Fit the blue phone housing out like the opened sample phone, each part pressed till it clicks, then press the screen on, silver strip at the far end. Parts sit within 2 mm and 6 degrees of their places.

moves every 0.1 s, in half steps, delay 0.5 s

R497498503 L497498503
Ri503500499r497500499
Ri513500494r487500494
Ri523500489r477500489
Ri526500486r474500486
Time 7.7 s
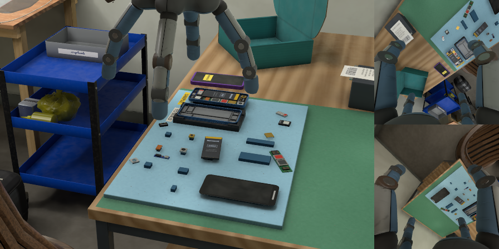C528 R497584444500600500523500597195t500390679i609500679m500609679r391500679e413527383 L559571575500600500477500403195t500610679i610500679m500390679r390500679e470515523

Ri522500486r478500486
Ri516500488r484500488
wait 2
R499500504t500501500
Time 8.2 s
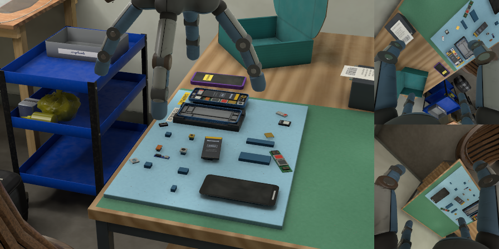C528 R497584444500600500523500597195t500390679i630500670m500609679r370500670e413527383 L559571575500600500477500403195t500610679i610500679m500390679r390500679e470515523

R500506516500498500500t500506500m500494500 L500494502
R502514535500496500500t500511500m500489500 L500486502
R503526558500494500500t500512500m500489500 L497472503
R505538575500492500500t500509500m500489500e552516525 L497458505
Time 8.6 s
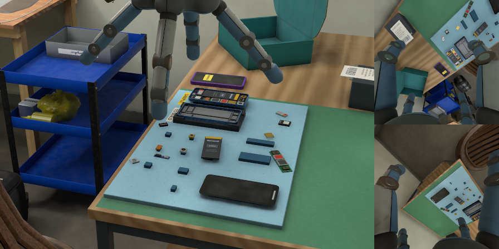C528 R497584444500600500523500597195t500390679i645500658m500609679r355500658e413527383 L559571575500600500477500403195t500610679i610500679m500390679r390500679e470515523

R507544590498492500500t500506500m500489500e562520531 L497450503
R508548596499490498500t500505500m500489500e569524539 L497448503
R507550600500490498500t500505500m500489500e570528543 L499446504
R507550600502490500500t500507500m500489500e571532548 L497446503
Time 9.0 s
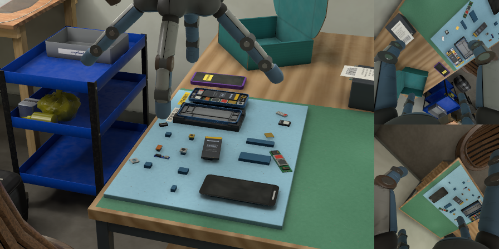C528 R497588451499600500520500598179t500401679i645500658m500599679r355500658e418529385 L559568575500600500477500403195t500610679i610500679m500390679r390500679e470514523

R507552600502490500500t500507500m500489500e570532552 L497450503
R507550600500490498500t500508500m500489500e566530553 L497456503
R507550598500488498500t500508500m500489500e568532561 L497468503
R507550600500488498500t500508500m500489500e565534565 L497480503
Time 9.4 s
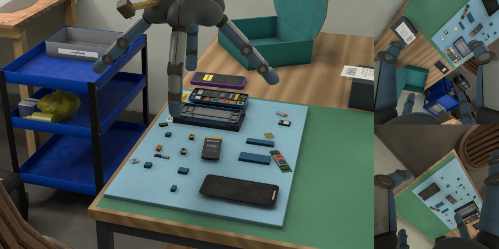C528 R500599472500600499513501599159t500408679i645500658m500587679r355500658e432533393 L559557575500600500477500403195t500610679i610500679m500390679r390500679e470508525

R507552600502490499500t500508500m500488500e562534568 L498492501
R508552596502490500500t500508500m500488500e557538571
R509540584500492498500t500508500m500488500e547528563
R504536569500494498500t500509500m500487500e537526554
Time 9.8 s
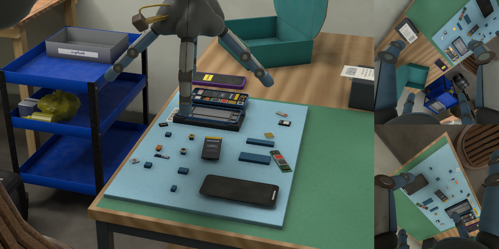C528 R502611493499600499505501600137t500418679i645500658m500574679r355500658e448539405 L559547575500600500477500403195t500610679i610500679m500390679r390500679e469503527

R501524549500494498500t500511500m500487500e525518541
R500514533t500512500m500487497
R500508518t500512499m500487491
R498504510t500513500m500488488 L498500501
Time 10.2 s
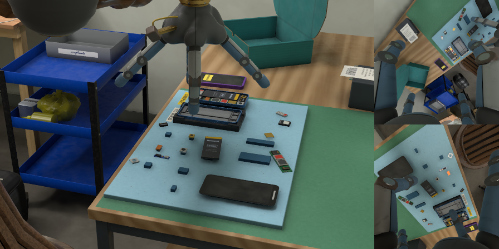C528 R505622514499600499497501600113t500428679i645500658m500560679r355500658e461546421 L559547575500600500477500403195t500610679i610500679m500390679r390500679e469503528

Rt500512500m500488487
Rt500512496m500488491
Rt500512490m500489495
Rt500511488m500490498
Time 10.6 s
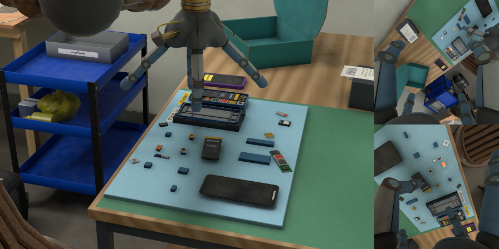C528 R505627522500600499495501600083t500441679i645500658m500544676r355500658e465548427 L559547575500600500477500403195t500610679i610500679m500390679r390500679e469502527

R498500501t500512488m500488500
Rt500511493m500495500
Rt500509496m500495500
Rt500506499m500497500
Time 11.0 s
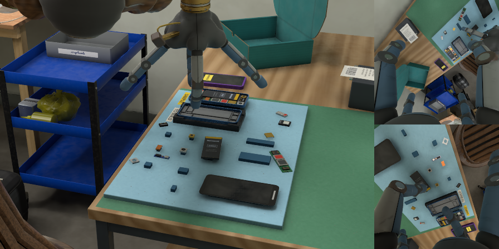C528 R505627523500600500495500600053t500457675i645500658m500530663r355500658e465548427 L559547575500600500477500403195t500610679i610500679m500390679r390500679e469503527

Rt500504500m500497500
Rt500504500
R498496501t500506500 L495498503
Rt500506500
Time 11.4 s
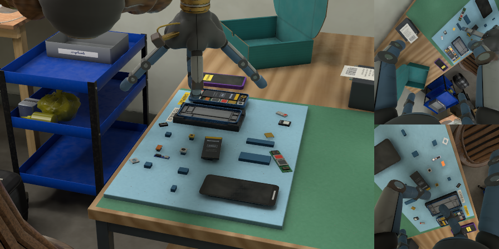C528 R505627523500600500495500600032t500470664i645500658m500521663r355500658e465549427 L559547575500600500477500403195t500610679i610500679m500390679r390500679e469502527

Rt500503500
Rt500502498i499500501m500497497r501500501
Rt500502500i500500499m500500499r500500499
Rm500501500
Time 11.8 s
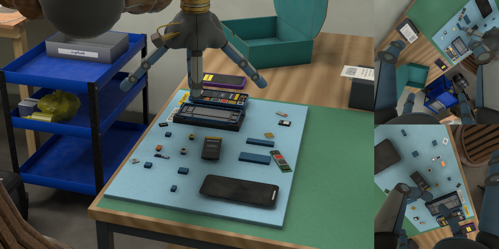C528 R505627523500600500495500600023t500476663i645500658m500518663r355500658e465549427 L559547575500600500477500403195t500610679i610500679m500390679r390500679e469502527

R498504501500502500500i501500499r499500499
R496516501500508500500m500501501
R496532501500518500500
R496548501500526500500
R496556501500530500500
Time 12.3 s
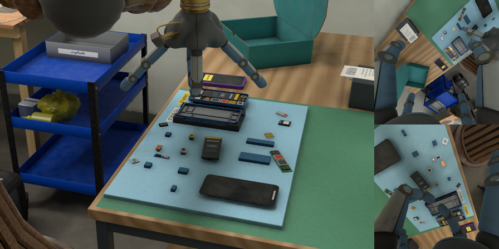C528 R505627523500600500495500600016t500482663i644500658m500517662r356500658e465548427 L559546575500600500477500403195t500610679i610500679m500390679r390500679e469502527

R496552499500530500500e497534503
R496542499500524500500e498524501
R496528501500516498500
R498516501500510498500
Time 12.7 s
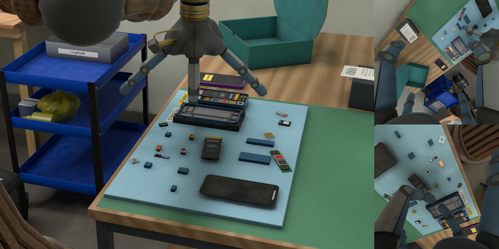C528 R505634523500600500507500600017t500482663i646500657m500518663r354500657e464553427 L559546575500600500477500403195t500610679i610500679m500390679r390500679e469502527

R498508501500506500500
R498504501
hold
hold
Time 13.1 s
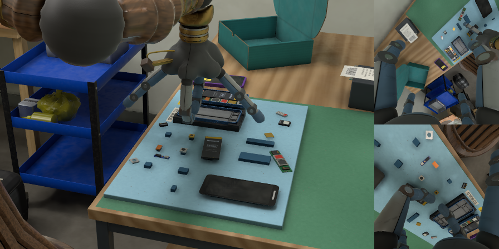C528 R504643522500600500526500597017t500482663i646500657m500518663r354500657e464559428 L559547575500600500477500403195t500610679i610500679m500390679r390500679e469503527

R498498500
hold
hold
hold
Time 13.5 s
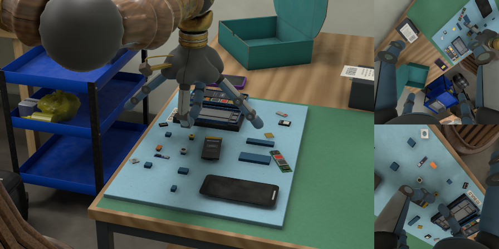C528 R504645522500600500529500596017t500482663i646500657m500518663r354500657e464560428 L559546575500600500477500403195t500610679i610500679m500390679r390500679e469503527

R498522501
R496544501
R496544501
R498534501e499518506
R498524501e499510504
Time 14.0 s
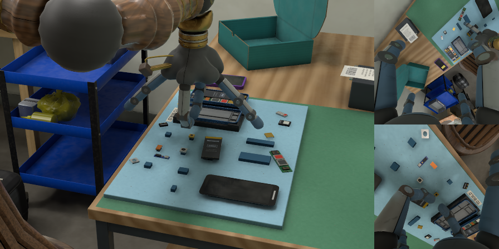C528 R504645522500600500528500596017t500482663i646500657m500518663r354500657e463560428 L559546575500600500477500403195t500610679i610500679m500390679r390500679e469503527

R498516501
R498514501
R498512501
R498512501 L498498501
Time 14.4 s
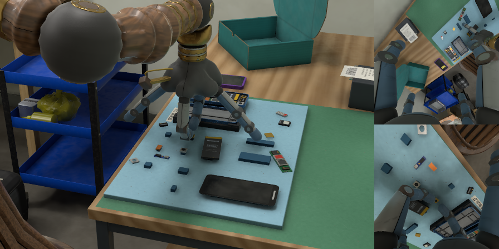C528 R504654522500600500528500596017t500482663i646500657m500518663r354500657e463565429 L559546575500600500477500403195t500610679i610500679m500390679r390500679e469502527

hold
Rt500499501m500500501
Rt500501500i499500501m500499500r501500501
R498508501t500502499i495500505m500496498r505500505
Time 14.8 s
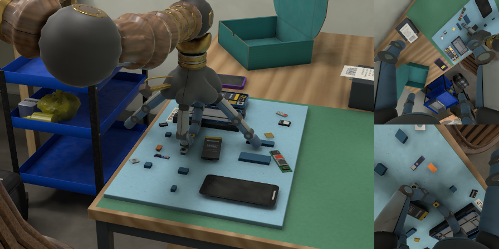C528 R504656522500600500528500596017t500482662i646500657m500518662r354500657e463566429 L558546575500600500477500403195t500610679i610500679m500390679r390500679e469502527

R498494501t500503499i493500506m500495498r507500506
R498480501t500502500i492500506m500497499r508500506
R498480501t500498502i504500497m500502503r496500497
Rt500500502m500501503
Rt500503501m500498502
Rm500496501
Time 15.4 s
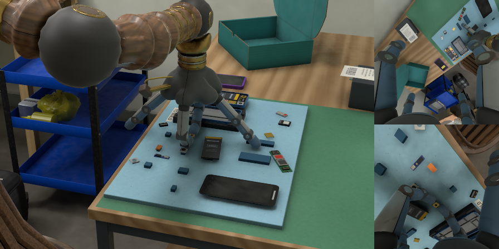C528 R504656522500600500528500596013t500484661i642500661m500516660r358500661e463567429 L559547575500600500477500403195t500610679i610500679m500390679r390500679e469502527

Rt500505500m500495500
Rt500505500m500495500
Rm500495500
Rt500500499i499500501m500498498r501500501
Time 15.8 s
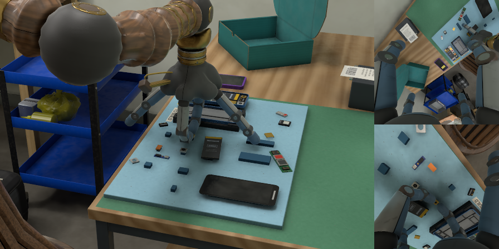C528 R504654522500600500528500596012t500484663i645500658m500516663r355500658e463566428 L559546575500600500477500403195t500610679i610500679m500390679r390500679e469502527

Rt500500498i497500502r503500502
Ri496500503r504500503
Ri496500503m500499499r504500503
hold
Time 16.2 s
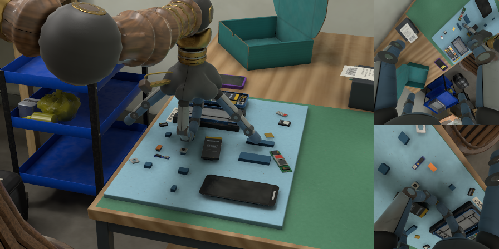C528 R504654522500600500528500596005t500488664i646500658m500512664r354500658e463565428 L559546575500600500477500403195t500610679i610500679m500390679r390500679e469502527

hold
R498490500
R500484502500498500500
R506478508500488500500i499500501r501500501
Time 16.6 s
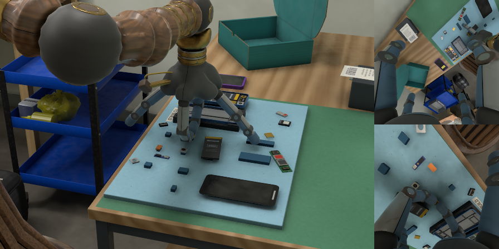C528 R504654522500600500528500596005t500487663i642500661m500512663r358500661e463566428 L559546575500600500477500403195t500610679i610500679m500390679r390500679e469502527

R513474515500476500500e515478516
R523476524500458500500e522476530
R533482535500442500500e525480541
R540488540500432500500e527484550
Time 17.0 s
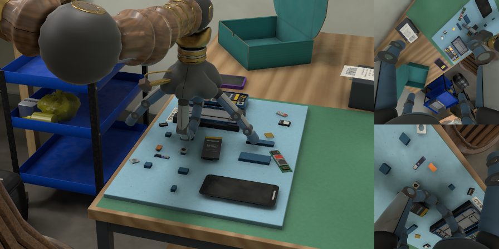C528 R504652522500600500528500596005t500487663i641500661m500512663r359500661e463565428 L559546575500600500477500403195t500610679i610500679m500390679r390500679e469502527

R543490543500426498500e527484552
R545494546500422498500
R543498545500420498500
R543502543500422498500e523498561
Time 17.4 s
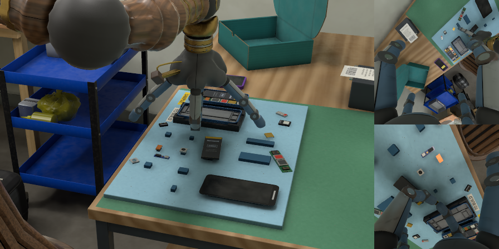C528 R509648527499600500497500600005t500487663i640500662m500512663r360500662e467560434 L559546575500600500477500403195t500610679i610500679m500390679r390500679e469502527

R543506543500424498500e519498558
R536506537500434498500e515502551
R528504529500446498500e511504542
R520500521501462496500
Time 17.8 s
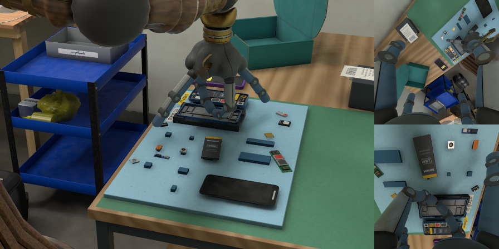C528 R519647537499600500441500581005t500487663i640500662m500512663r360500662e473557446 L559546575500600500477500403195t500610679i610500679m500390679r390500679e469502527

R513500513501476496500
R506500508500486498500
R501500504500492500500
hold
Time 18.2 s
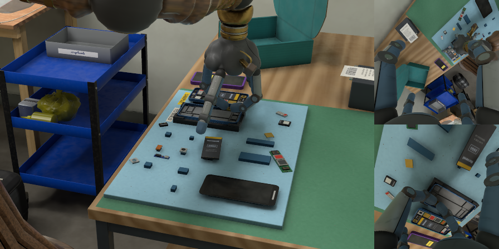C528 R527648544499600500411499546005t500487663i640500662m500512663r360500662e476557455 L559546576500600500477500403195t500610679i610500679m500390679r390500679e469503527

hold
R498498500
hold
hold
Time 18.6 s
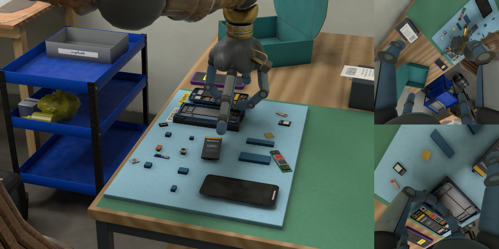C528 R530649547500600500404500528005t500487663i640500662m500512663r360500662e477557460 L559546576500600500477500403195t500610679i610500679m500390679r390500679e469502527

R499504498
R501512496
R499512498
R498508500
Rm500499500
Rt500499500m500501500
Rt500498500m500502500
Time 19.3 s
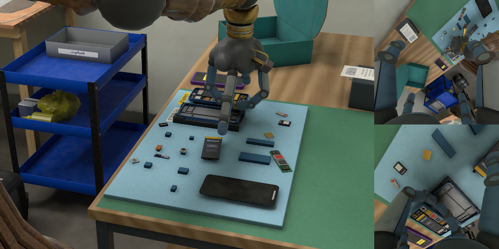C528 R531649547500600500404500528005t500487663i640500662m500512663r360500662e477558460 L559546576500600500477500403195t500610679i610500679m500390679r390500679e469502527

Rt500497500m500503500
Ri502500498m500504500r498500498
Ri504500497r496500497
Rt500499500i505500496r495500496
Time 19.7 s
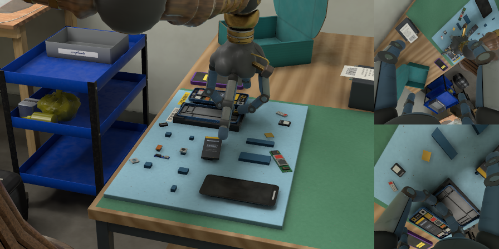C528 R531651547500600500404500528005t500487663i640500662m500512663r360500662e477559460 L559546576500600500477500403195t500610679i610500679m500390679r390500679e469502527

hold
hold
R498494500t500496500i501500499m500503500r499500499
R498490500t500497500
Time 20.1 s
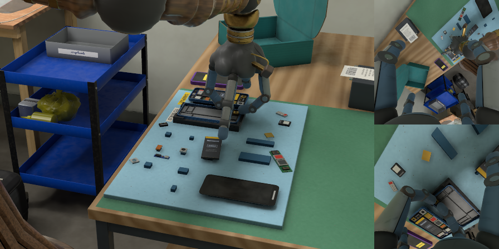C528 R531651547500600500404500528010t500485663i640500662m500515663r360500662e477559460 L559546576500600500477500403195t500610679i610500679m500390679r390500679e469502527

R507492497t500495500m500505500
R517496496m500504500
R521498497
R521500497e503500515
R511506498e502500511
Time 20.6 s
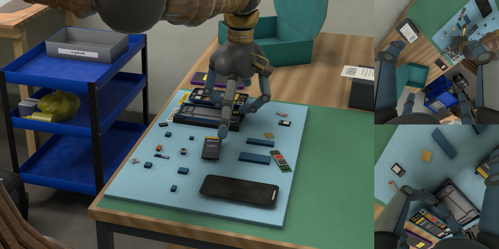C528 R531651547500600500404500528014t500483663i645500658m500517663r355500658e477558460 L559546576500600500477500403195t500610679i610500679m500390679r390500679e469502527

R500512500t500497500m500503500
R496518501t500495500m500505500
R496522501t500498500m500503500
R494528501t500497500m500507502
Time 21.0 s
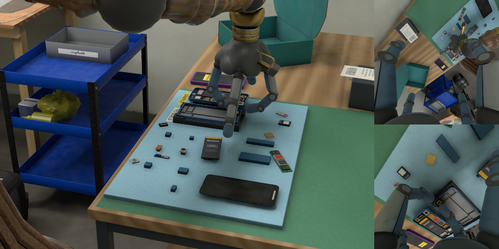C528 R535650546500600500404500528024t500478663i646500658m500522663r354500658e477558462 L559546576500600500477500403195t500610679i610500679m500390679r390500679e469502527

R494532499t500498500m499509506
R499528498m499512509
Rm499515514
Rm499517516
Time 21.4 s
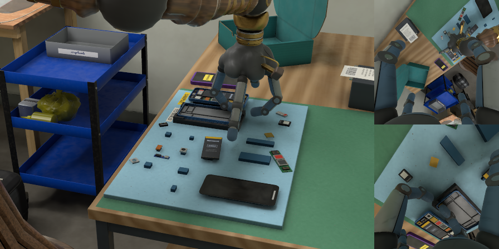C528 R536653546500600500404500528027t500475663i646500658m500522660r354500658e477559463 L558546576500600500477500403195t500610679i610500679m500390679r390500679e469502527

R499522498m499519517
R499520498m499521519
R499506498m499523520
R497490495499498498500t500503500m499516516
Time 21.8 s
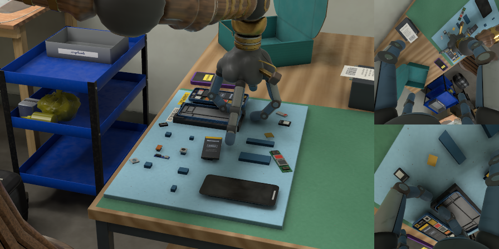C528 R535655546499600500404499528027t500473663i646500658m500519652r354500658e477561463 L558546576500600500477500403195t500610679i610500679m500390679r390500679e470503528

R499480485499494498500t500509500m500503508
R506474466499488498500t500505500m501497502e497482477
R516472440500478498500t500505500m502493498e493478459
R524476417500472498500t500504500m501492498e489486450
